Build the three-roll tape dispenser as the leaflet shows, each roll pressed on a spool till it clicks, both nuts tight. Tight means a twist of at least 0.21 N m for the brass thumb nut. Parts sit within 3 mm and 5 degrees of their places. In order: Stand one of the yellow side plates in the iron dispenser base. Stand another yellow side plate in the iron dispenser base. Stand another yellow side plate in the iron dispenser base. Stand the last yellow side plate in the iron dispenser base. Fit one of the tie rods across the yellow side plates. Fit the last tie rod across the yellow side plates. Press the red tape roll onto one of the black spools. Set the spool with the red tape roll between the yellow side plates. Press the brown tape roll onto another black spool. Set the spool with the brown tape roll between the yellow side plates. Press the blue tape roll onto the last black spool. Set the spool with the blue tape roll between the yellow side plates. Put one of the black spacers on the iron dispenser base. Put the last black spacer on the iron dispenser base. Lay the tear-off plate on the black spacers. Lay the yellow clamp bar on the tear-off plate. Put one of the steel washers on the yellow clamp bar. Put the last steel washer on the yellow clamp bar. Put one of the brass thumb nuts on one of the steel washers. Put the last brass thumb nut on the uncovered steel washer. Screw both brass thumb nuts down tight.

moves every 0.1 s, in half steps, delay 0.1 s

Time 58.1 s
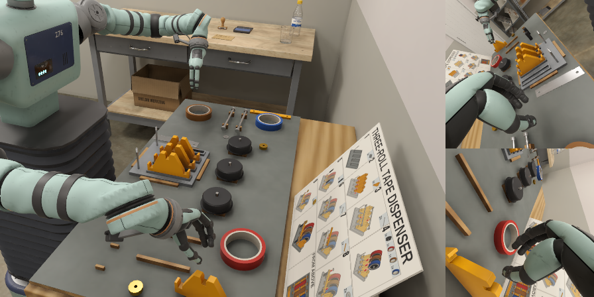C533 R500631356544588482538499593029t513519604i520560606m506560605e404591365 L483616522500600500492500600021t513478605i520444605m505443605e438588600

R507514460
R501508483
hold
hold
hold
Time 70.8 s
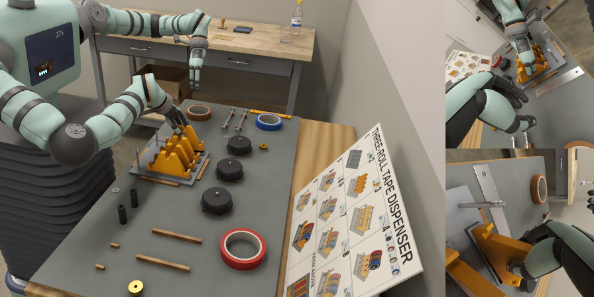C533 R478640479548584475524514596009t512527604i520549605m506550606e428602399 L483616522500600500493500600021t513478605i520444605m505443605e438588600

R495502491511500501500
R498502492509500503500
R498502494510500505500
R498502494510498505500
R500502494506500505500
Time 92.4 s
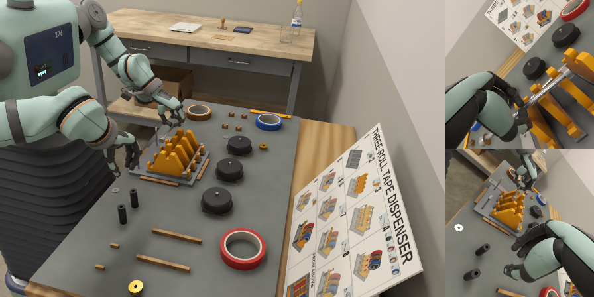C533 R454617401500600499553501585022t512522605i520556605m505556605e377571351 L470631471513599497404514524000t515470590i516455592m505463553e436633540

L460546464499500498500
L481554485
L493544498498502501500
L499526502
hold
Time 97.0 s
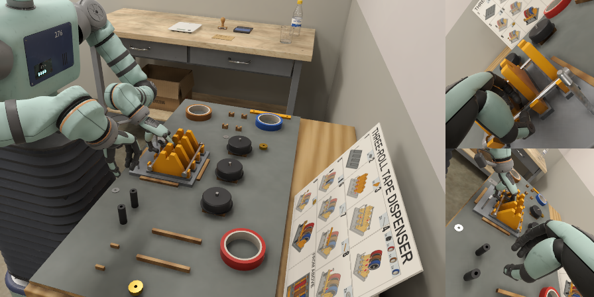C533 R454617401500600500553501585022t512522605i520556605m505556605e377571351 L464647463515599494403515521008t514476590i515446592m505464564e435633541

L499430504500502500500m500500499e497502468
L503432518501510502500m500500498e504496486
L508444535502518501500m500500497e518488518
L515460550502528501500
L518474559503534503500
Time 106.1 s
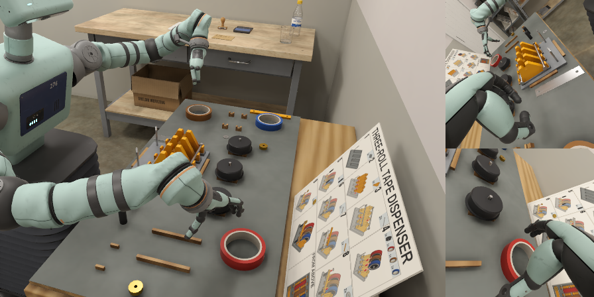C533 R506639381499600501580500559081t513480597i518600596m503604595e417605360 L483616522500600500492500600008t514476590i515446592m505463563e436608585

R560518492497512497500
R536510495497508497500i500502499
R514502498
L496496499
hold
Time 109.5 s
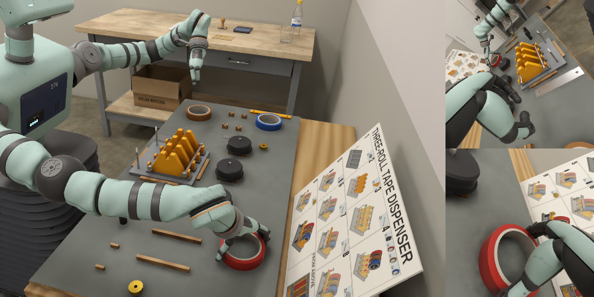C533 R521653380500600500586500552081t513481599i518599599m504595603e430608379 L483616522500600500492500600008t514476590i515446592m505463563e436609585

Rt500503502
Rt500501500i500498501m500497500
Rt500506502i500494503m500494502
Rt501512503i500490504m500491502
Rt500512504
Rt500512504i500492503m500491502
hold
R494496500
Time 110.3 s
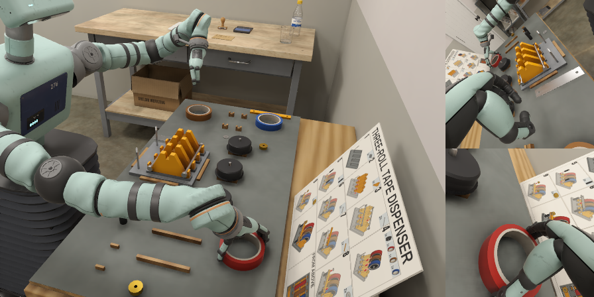C533 R520653380500600500586500552081t513485601i518595600m503593603e429608378 L483616522500600500492500600008t514476590i515446592m505463563e436609585

R494482502
R492464507
R483450528
R472446554e477490459
R463446573
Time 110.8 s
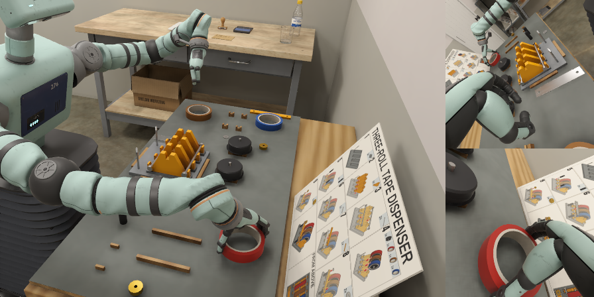C533 R519647382500600500586500552081t513486601i518595600m503593604e428607374 L483616522500600500492500600008t514476590i515446592m505463563e436609585

R460452583501500502500
R458464590
R459476594
R463486586
R467494572
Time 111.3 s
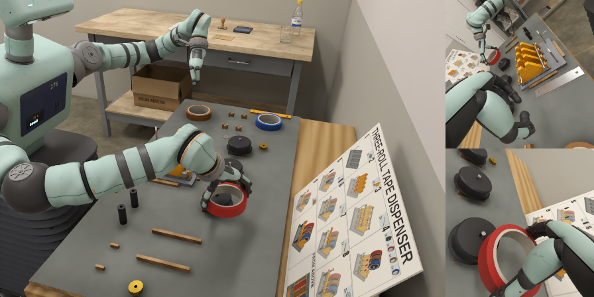C533 R510637405500600499586501551081t513486601i518595600m503593604e422603366 L483616522500600500492500600008t514476590i515446592m505463563e436609585

R478504546
R489512520t498512503i500494502m501491502
R494510508
R496502501
hold
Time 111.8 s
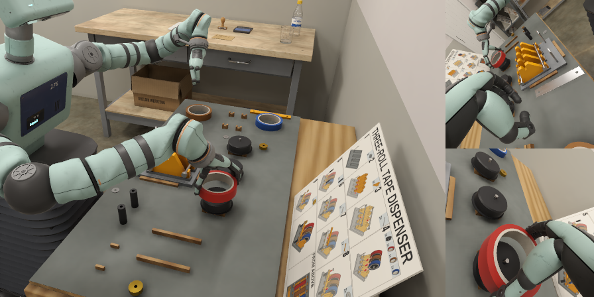C533 R505639416500600500586501551081t512486601i518595600m504593604e423604367 L483616522500600500492500600008t514476590i515446592m505463563e436609585

hold
hold
Rt500510502m500489501
hold
R497496497
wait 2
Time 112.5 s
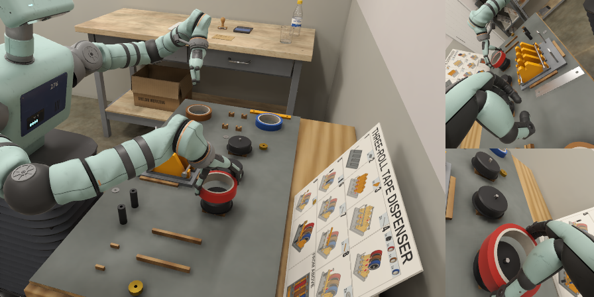C533 R505639416499600500586501552081t513488601i518596600m504594604e423604366 L483616522500600500492500600008t514476590i515446592m505463563e436609585

hold
R498502499
R498510499501500498500
R500512500
R500510500501500498500
R498510499
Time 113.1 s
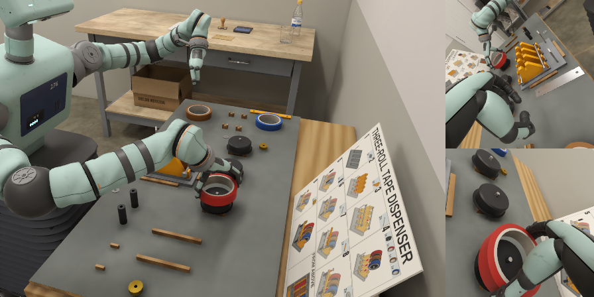C533 R505641416501600500586499552081t513487601i518595600m504594604e422606366 L483616522500600500492500600008t514476590i515446592m505463563e436609585

R497510497
R498508499
R496508501
R496518499
R498526499
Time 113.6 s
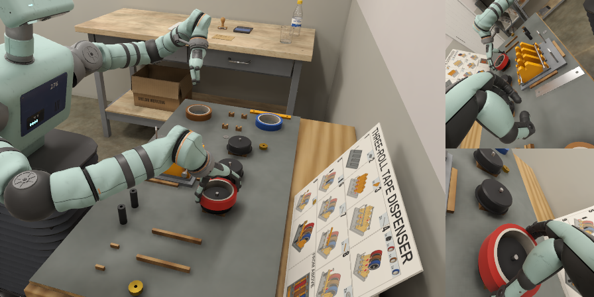C533 R505645416501600501586499552081t513487601i518595600m504594604e422608366 L483616522500600500492500600008t514476590i515446592m505463563e436609585

R498522499
R498512499
R498508499
R498512499
R498516499
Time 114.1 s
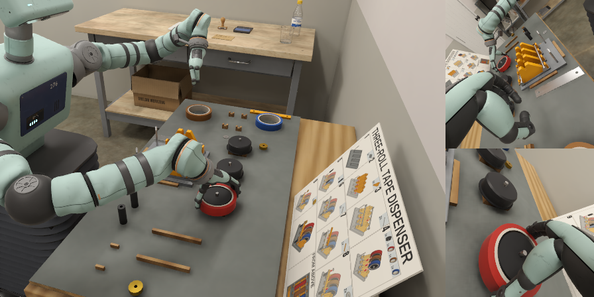C533 R505649416501600501586498551081t513487601i518596600m504594604e422611366 L483616522500600500492500600008t514476590i515446592m505463563e436609585

R498520499
hold
Rt500511503i500492504m500492502
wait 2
R497504497t500506502i500495502m500496501
R497492497t500501500i500499500m500499500
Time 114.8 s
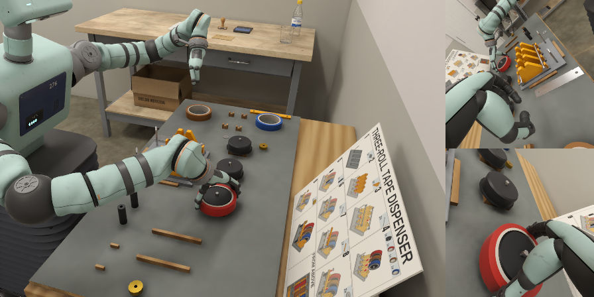C533 R505650416502600501586498551081t512486601i518597600m503594603e422611367 L483616522500600500492500600008t514476590i515446592m505463563e437609585

R498490499t500499499i500500499m500501499
R496490499498500499500t499498499i500502499m500501499
R494490502485500492500t499498499i500502498m500502498
R492492502473500487500t501497499i500503498m500503498
R493496504468500484500t500491495i500509493m500511491
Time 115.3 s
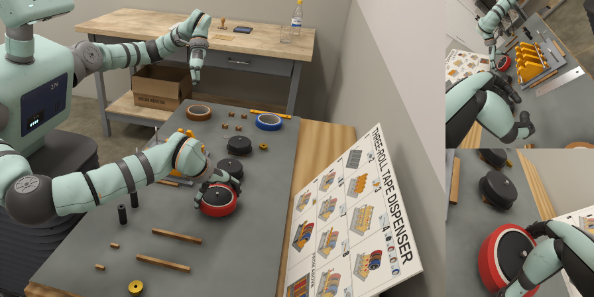C533 R505649416503600496586499551081t512485600i518598598m503596602e422610366 L483616522500600500492500600008t514476590i515446592m505463563e436609585

R493498504468500482500t502490494m500510492
R494498502468500482500t499492495i500506496m500508494
R494500502468500484500t500495496i500501500
R493500504468498484500
R493498504468498484500
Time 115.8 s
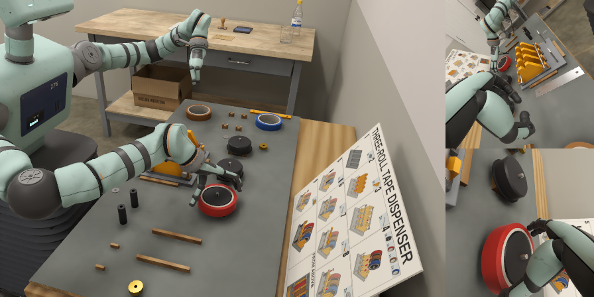C533 R505649416519592466586502551081t513474594i518607592m503606594e423608368 L483616522500600500492500600008t514476590i515446592m505463563e436609585

R492500502468500484500t500499499e511496517
R494500502468500484500 L498498499
R496500501480500489500
R496502501
hold
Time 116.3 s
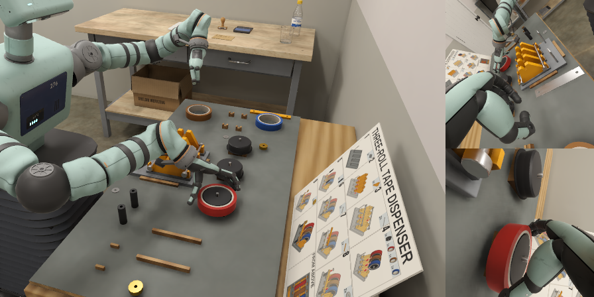C533 R504649416531577443586504551081t513473593i518606593m503607594e425607371 L483616522500600500492500600008t514476590i515446592m505463563e436609585

hold
hold
R499498496
R501498496
hold
hold
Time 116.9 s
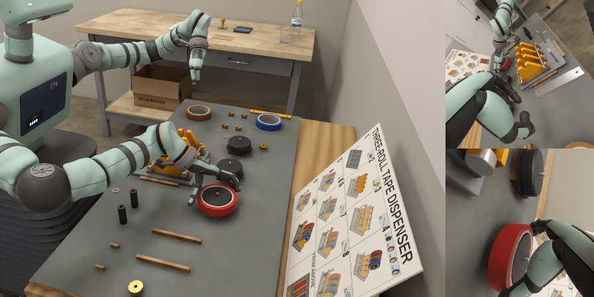C533 R505649416530576443586504551081t513472593i518606593m503607594e425608371 L483616522500600500492500600008t514476590i515446592m505463563e436609585

hold
Rt500505504i500494504m500495504
hold
Rm500495504
Ri500496503m500495503
Ri500500501m500495504
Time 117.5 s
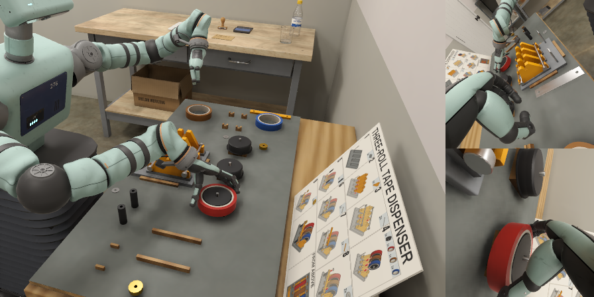C533 R505649416530576443586504551081t513477596i518601597m503602598e425608371 L483616522500600500492500600008t514476590i515446592m505463563e436609585

Rt500501500i500501499m500495503
Rt500503501i500501499m500495503
Rt500504502m500494503
Rt500504503m500499500
Rt500503502
Rt500503502
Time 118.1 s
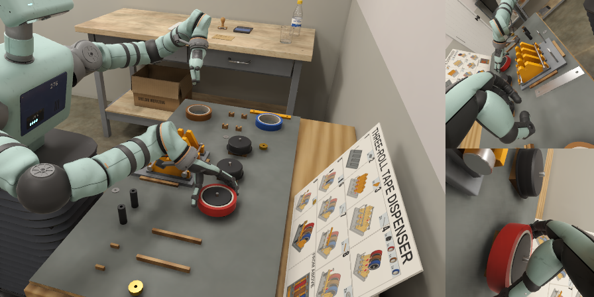C533 R505649416531576443586504551081t513481598i518601597m503597602e425607371 L483616522500600500492500600008t514476590i515446592m505463563e436609585

hold
Rt500502501
Rm500499500
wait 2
Rt500498498i500499500
Rt500503501i500496502m500497501
Rt500508502i500493503m500495501
Rt500513504i500491504m500494502
hold
Rm500494502
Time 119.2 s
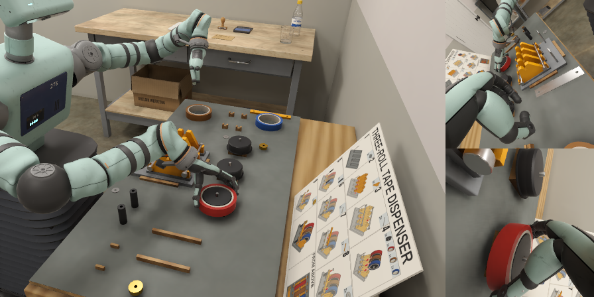C533 R505649416531577443586504551081t512489601i518597598m503596601e425607371 L483616522500600500492500600008t514476590i515446592m505463563e436609585

Ri499493503
Rt501508502m500493501
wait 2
R498496499i500493503
R498494499
R498486499
R498476499
R498460499
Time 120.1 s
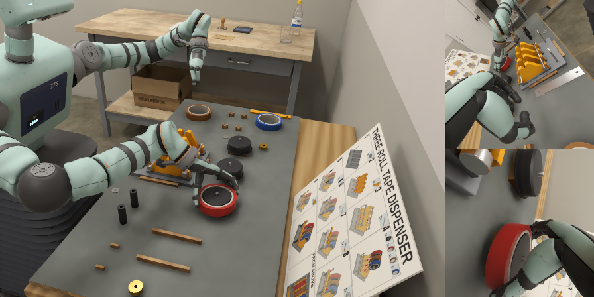C533 R505648416530577443586504551081t514488601i518596599m503595601e425607371 L483616522500600500492500600008t514476590i515446592m505463563e436609585

R498452499
R498466501t498511503i500495502m500496502
Rt498512503i500494503m500494502
hold
hold
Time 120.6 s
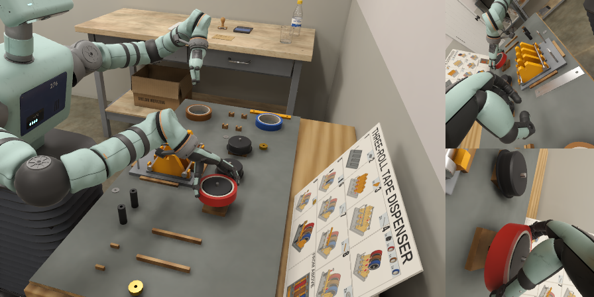C533 R505641416530577443586504551081t513488602i518596599m503595602e426603371 L483616522500600500492500600008t514476590i515446592m505463563e436609585

R497492505507504502500t500512503i499493503
R498488513514506506500
R500484521521508508500
R502480527526512509500
R502480529531514512500
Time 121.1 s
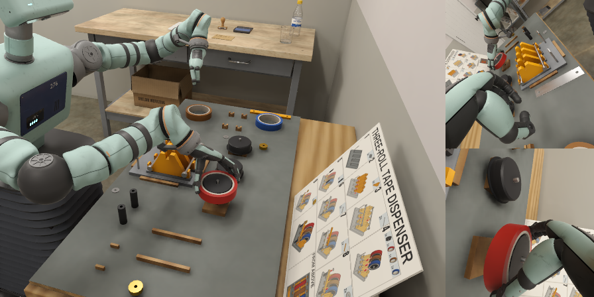C533 R505639419525583450588503548081t513488602i518596600m503594603e427602372 L483616522500600500492500600008t514476590i515446592m505463563e436609585

R503480530533514511500
R503478530532514509500
R500478529532514509500
R500480529534514509500
R502480529533514507500
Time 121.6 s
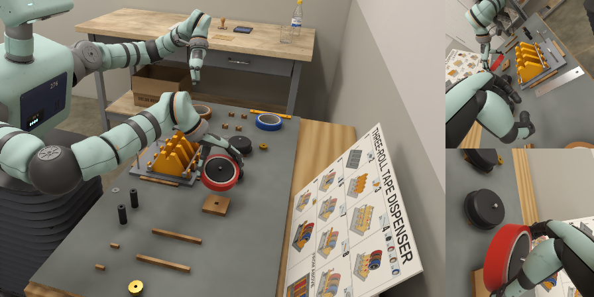C533 R506635428510596474593500536081t513488602i518596600m503594603e429601377 L483616522500600500492500600008t514476590i515446592m505463563e436609585

R500480529533514505500
R500480529535514504500t499514503i500494502m501494501
R500480529535514504500
R500482527534516502500
R498482528534516500500
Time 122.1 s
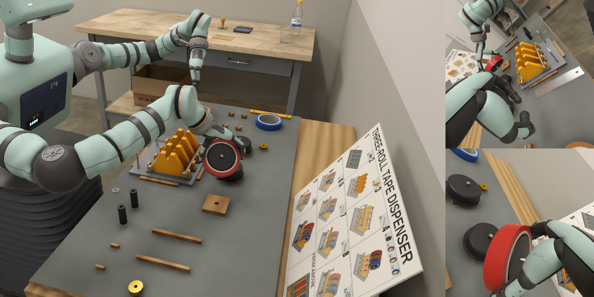C533 R507631438503600506598496522081t512488602i518596600m503594603e430602379 L483616522500600500492500600008t514476590i515446592m505463563e436609585

R498482530534514500500
R500482529535514500500
R500482529535514498500
R498482530534514496500
R496484528534514496500
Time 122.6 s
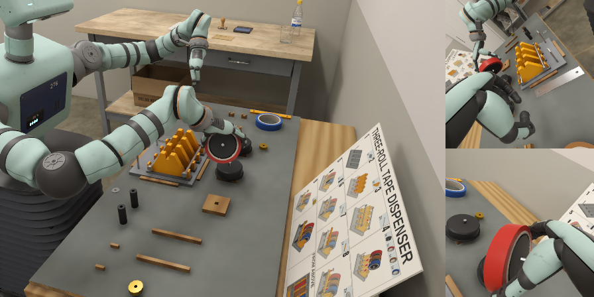C533 R508627446505594534599493507081t512488602i518596600m503594602e430606379 L483616522500600500492500600008t514476590i515446592m505463563e436609585

R498482528534514494500
R498484530534514494500e499524502
R497484532534514494500t501514503i499495502
R491484532534514494500
R467486535529512493500
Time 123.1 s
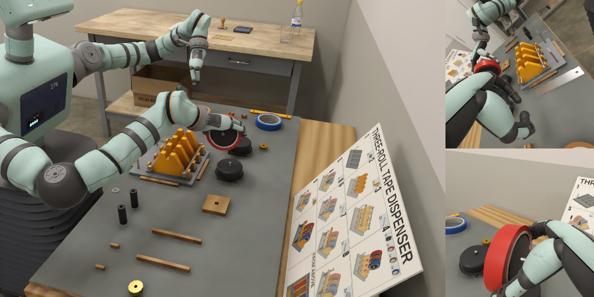C533 R508622457516576563599489489081t512488602i518596600m503594602e429613379 L483616522500600500492500600008t514476590i515446592m505463563e436609585

R437488535524510495500
R414492532514506498500
R402496527
R407496524
R418498520500498500500
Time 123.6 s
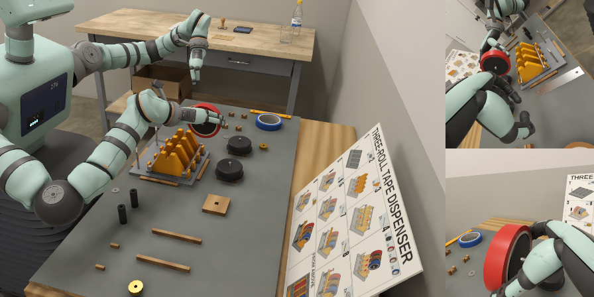C533 R491620466524563574597488478081t512489602i518596600m503594602e425623378 L483616522500600500492500600008t514476590i515446592m505463563e436609585

R438498514
R459498508
R478498504
hold
hold
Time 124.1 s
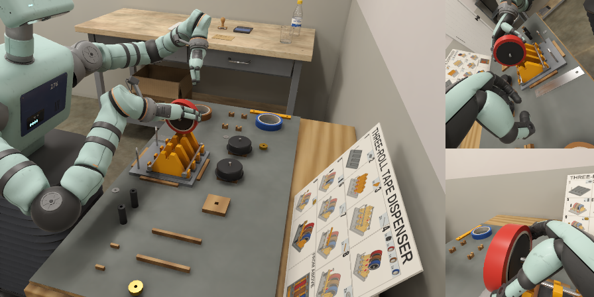C533 R477620470524563574597488479081t512489602i518596600m503594602e424627378 L483616522500600500492500600008t514476590i515446592m505463563e436609585

hold
Re503478491
Re506450479
Re507434475
Re508432477
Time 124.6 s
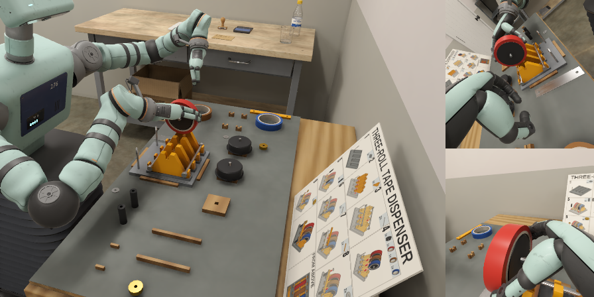C533 R477620470524563574597488479081t512489602i518596600m503594602e424621375 L483616522500600500492500600008t514476590i515446592m505463563e436609585

hold
Re501484496
hold
hold
hold
